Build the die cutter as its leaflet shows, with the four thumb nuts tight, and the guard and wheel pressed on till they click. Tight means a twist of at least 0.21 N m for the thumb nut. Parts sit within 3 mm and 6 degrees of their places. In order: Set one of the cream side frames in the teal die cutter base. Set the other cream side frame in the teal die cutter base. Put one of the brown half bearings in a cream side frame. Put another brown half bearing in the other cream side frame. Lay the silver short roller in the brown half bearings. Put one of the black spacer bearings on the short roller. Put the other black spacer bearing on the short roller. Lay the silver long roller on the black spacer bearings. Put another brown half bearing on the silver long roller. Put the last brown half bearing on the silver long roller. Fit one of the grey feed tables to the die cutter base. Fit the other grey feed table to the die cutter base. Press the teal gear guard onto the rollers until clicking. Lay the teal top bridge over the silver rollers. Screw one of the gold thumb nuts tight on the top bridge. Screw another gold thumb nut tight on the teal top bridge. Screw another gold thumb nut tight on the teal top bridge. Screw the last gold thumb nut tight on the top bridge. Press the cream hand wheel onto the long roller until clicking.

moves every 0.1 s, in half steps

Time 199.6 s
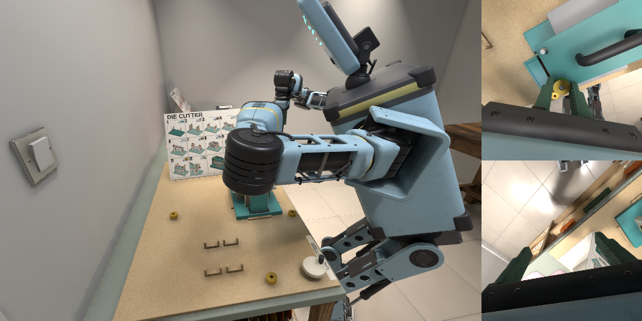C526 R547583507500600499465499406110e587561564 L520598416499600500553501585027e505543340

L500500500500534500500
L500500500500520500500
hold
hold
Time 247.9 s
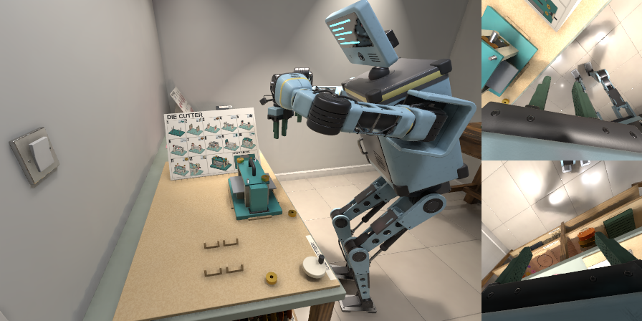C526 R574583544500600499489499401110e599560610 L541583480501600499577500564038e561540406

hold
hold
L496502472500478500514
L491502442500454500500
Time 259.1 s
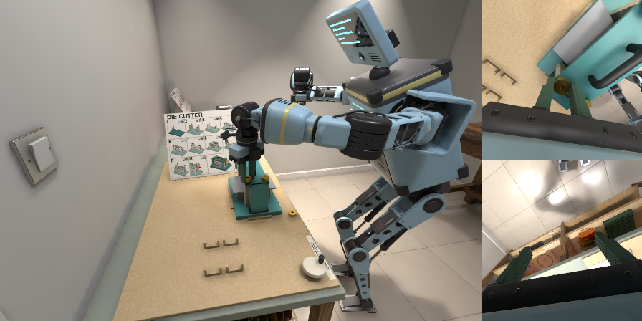C526 R575583545500600499489499401110e600560610 L504596415500600500575500566026e572546377

hold
L501506504
L503506503
L503506501
L504506501
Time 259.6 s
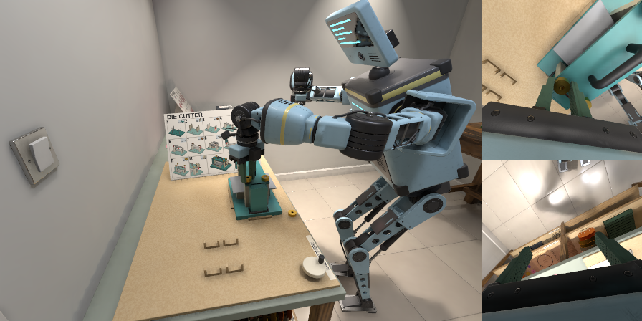C526 R574583545500600499489499401110e600560610 L504596415499600500575500566026e572546377

hold
L504506499
L505506496
L503506495
L503508495
L502508493
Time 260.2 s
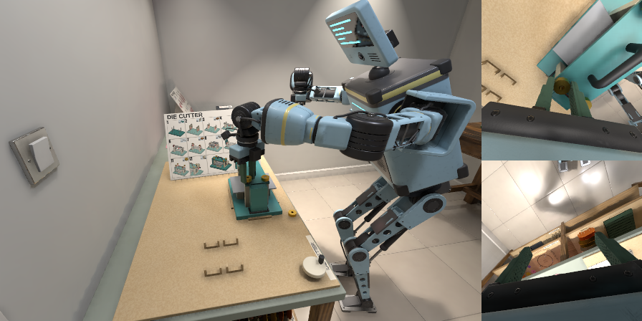C526 R575583545500600499489499401110e600560610 L504596415499600501575500566026e573547376

L500508492
L498508492
L496506495
L499506496
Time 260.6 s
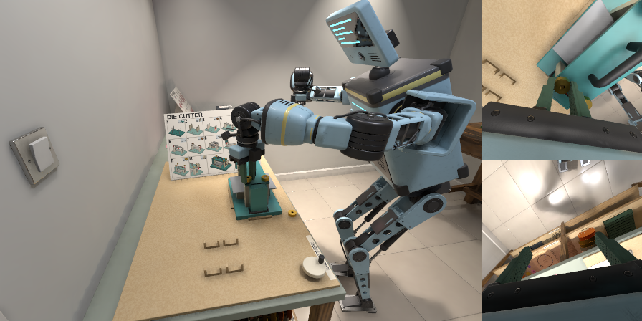C526 R575583545500600499489499401110e600560610 L505596415500600501575499566025e572547376

L499508498
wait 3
L497506499
L494506500
L492508502
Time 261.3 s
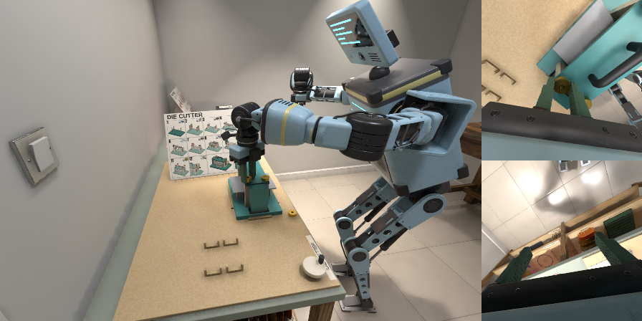C526 R575583545500600499489499401110e599560610 L505596415500600501575499566025e572547377

L493506504
L492508507
L492506507500500500500
L494506506
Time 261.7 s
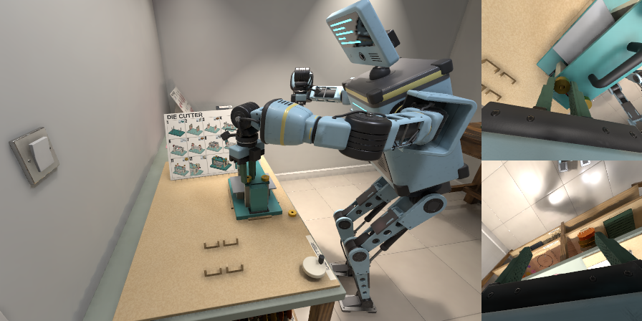C526 R575583544500600499489499401110e599560610 L505596415501600500575499566025e572547377

L497506503
L499506503
L503506501
L504506499
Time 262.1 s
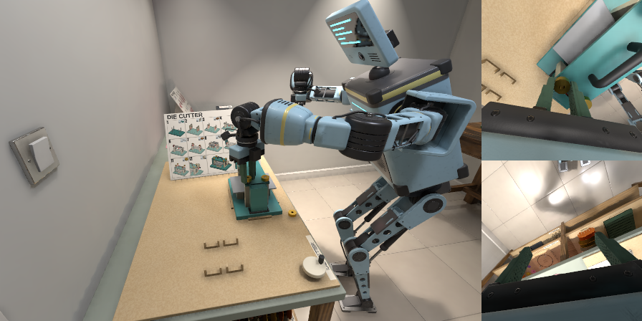C526 R575583545500600499489499401110e600560610 L505596415500600500575500566025e572547377

hold
L504506499
hold
L501506497
L504508499
L506508500
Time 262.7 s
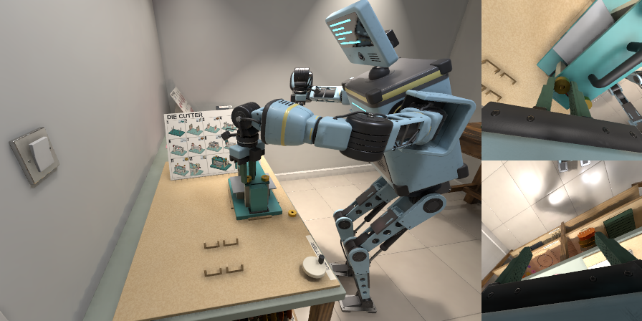C526 R575583545500600499489499401110e600560610 L505596415500600501575500566025e573547376

hold
L508506500
L511506501
L500500500500500500500
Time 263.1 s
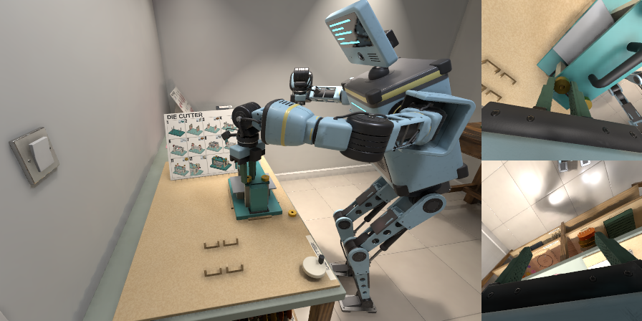C526 R574583545500600499489499401110e600560610 L505596415499600501575500566025e573547376

hold
hold
hold
hold
L502500499500550500500
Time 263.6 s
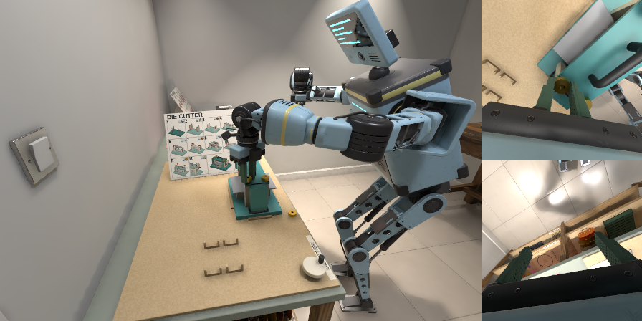C526 R574583545500600499489499401110e600560610 L505596415499600501575500566025e573547376

L502502499500600500500
L500502500500614500500e502498499
L503502501498616501500
L503502501498618501500
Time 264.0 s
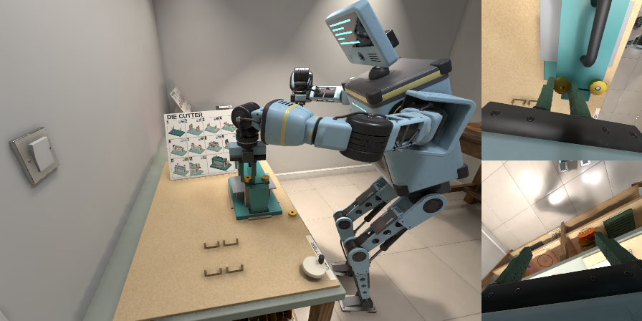C526 R574583545500600499489499401110e600560610 L504596414500600501600500502025e573547376

L503502501500616500500
L503502501500616500500e500502500
L504502501500618500500
L504502501500618500500
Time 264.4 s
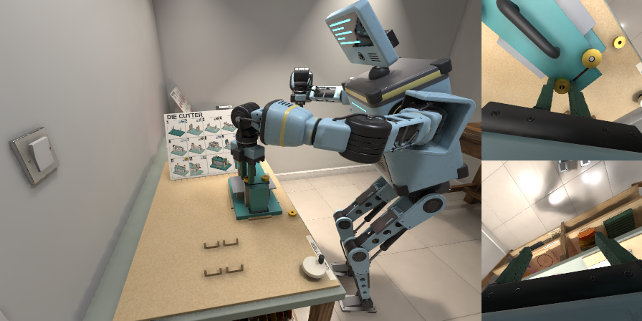C526 R574583545500600499489499401110e600560610 L504596415499600501565501424025e572548376

L504502501500616500500e503500497
L504502501500616500500
L506502500498618501500
L506502500498618501500e501502497
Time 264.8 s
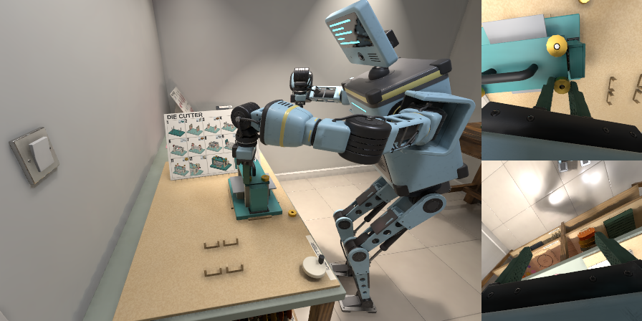C526 R574583545500600499489499401110e600560610 L504597415499600501470500404025e572549376

L506502498498618501500
L506502498498616501500
L506502498497616499500e502496499
L505502496497618499500
